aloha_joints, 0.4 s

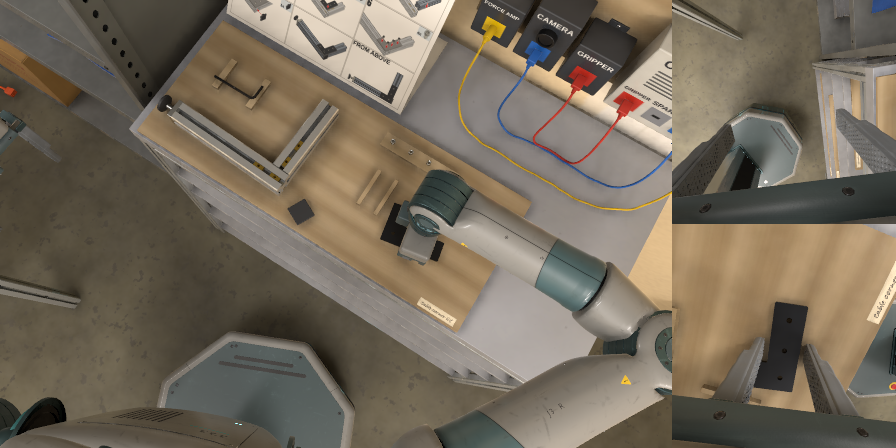R joints 87 61 -90 127 -93 89 -10, 475 -301 872, 0 0 -100, -97 23 0, 50. L joints 90 64 -62 131 -71 111 -45, 421 331 1041, 0 0 -100, 91 -42 0, 128. Torso joints 639. Base. Camera 240 -182 1867, 24 2 -97, 15 -99 1
[1.574, 1.117, -1.081, 2.278, -1.234, 1.938, -0.785, 1.00, 1.513, 1.060, -1.567, 2.221, -1.623, 1.548, -0.176, 0.39, 0.639, 0.000, 0.000, 0.000]

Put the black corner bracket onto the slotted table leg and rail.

[1.574, 1.117, -1.081, 2.278, -1.234, 1.938, -0.785, 1.00, 1.518, 1.060, -1.563, 2.221, -1.615, 1.553, -0.176, 0.00, 0.639, 0.000, 0.000, 0.000]
